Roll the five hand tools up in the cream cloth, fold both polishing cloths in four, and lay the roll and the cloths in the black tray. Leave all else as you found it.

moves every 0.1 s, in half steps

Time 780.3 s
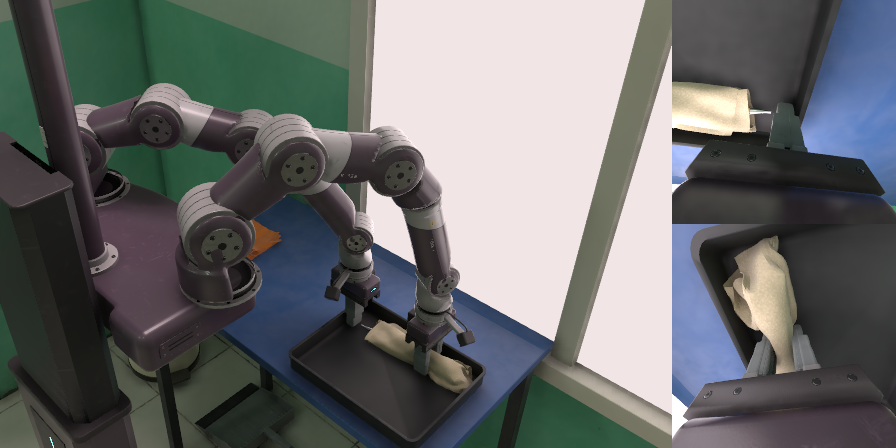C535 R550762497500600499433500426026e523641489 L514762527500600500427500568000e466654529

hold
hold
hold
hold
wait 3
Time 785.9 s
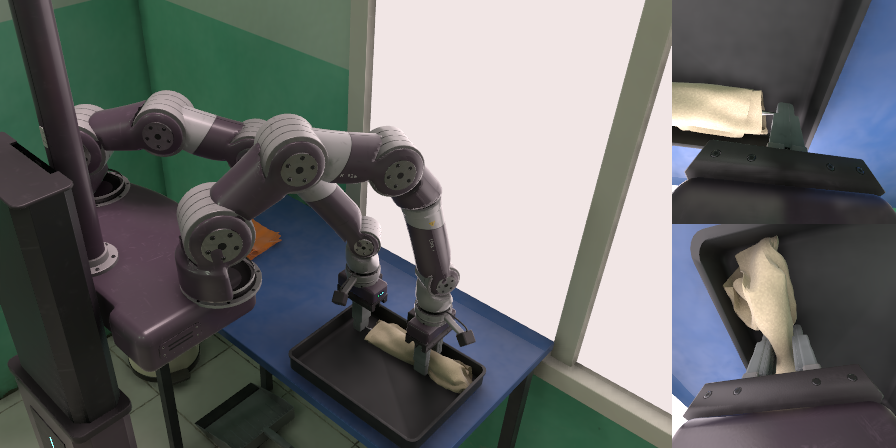C535 R550762497500600499433500426026e523641489 L518763524500600500427500568000e466659528

L505498493
L505498493
L506498495
L506498495
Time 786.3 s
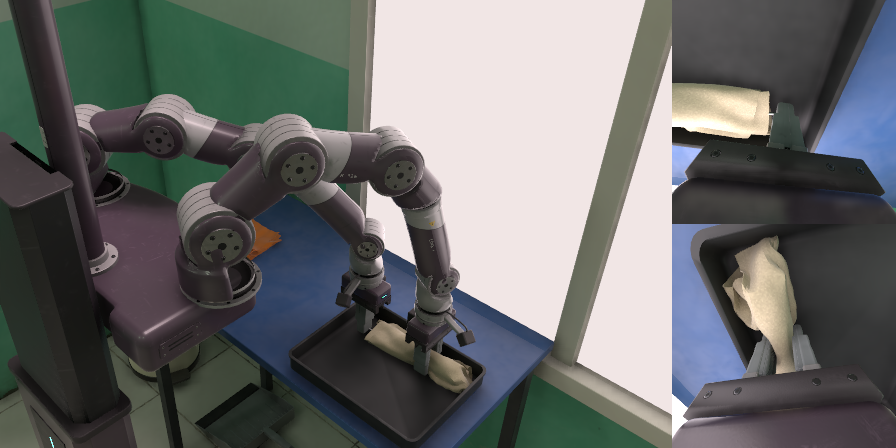C535 R550762497500600499433500426026e523641489 L520763523500600500427500568000e466660527

L505498493
L503498495
hold
hold
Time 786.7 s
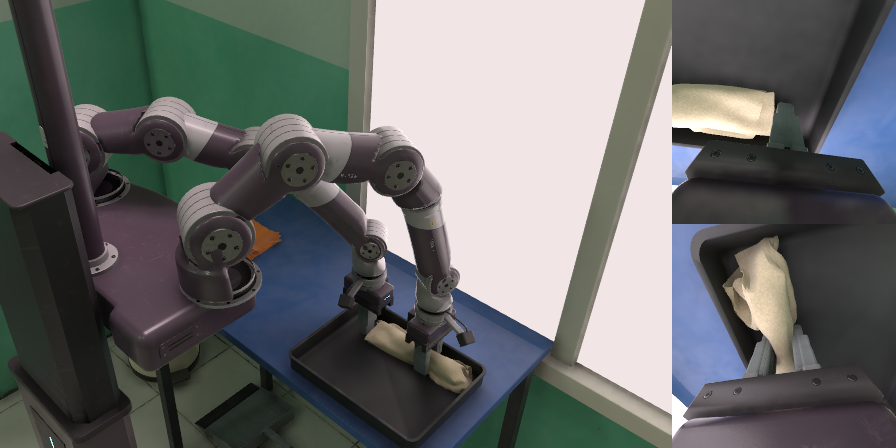C535 R550762497500600499433500426026e523641489 L521763522500600500427500568000e467662527

hold
hold
hold
hold
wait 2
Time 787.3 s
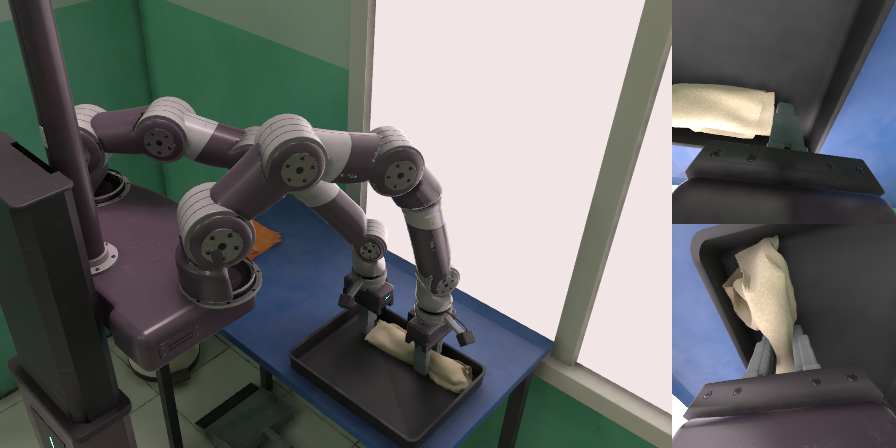C535 R550762497500600499433500426026e523641489 L521763522500600500427500568000e467662527

hold
hold
hold
hold
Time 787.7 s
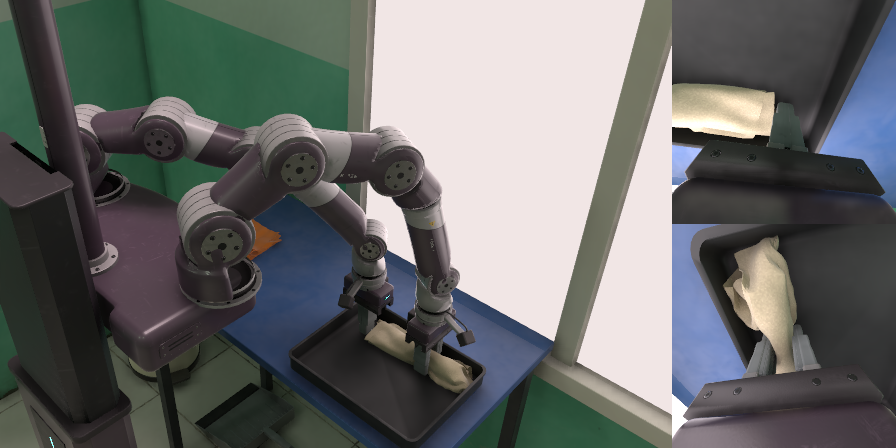C535 R550762497500600499433500426026e523641489 L521763522500600500427500568000e467662527

L499498498
hold
L500496497
L502496496
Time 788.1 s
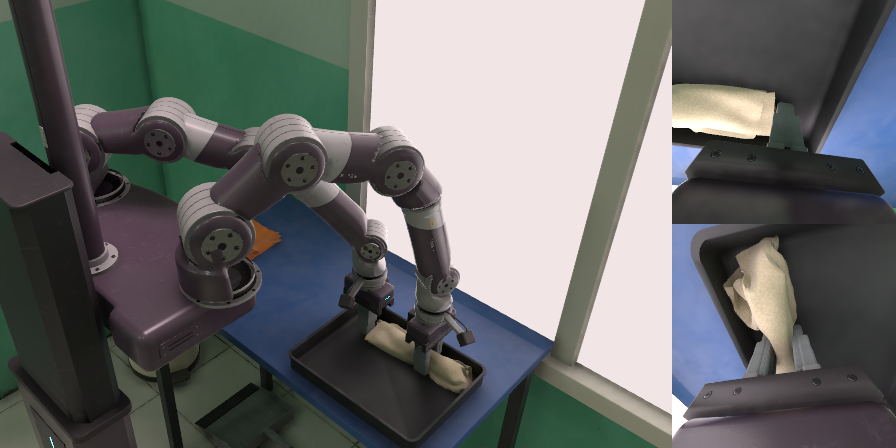C535 R550762497500600499433500426026e523641489 L521763522500600500427500568000e467662527

L503498495
L503498495
L502498496
L502498496500500500500
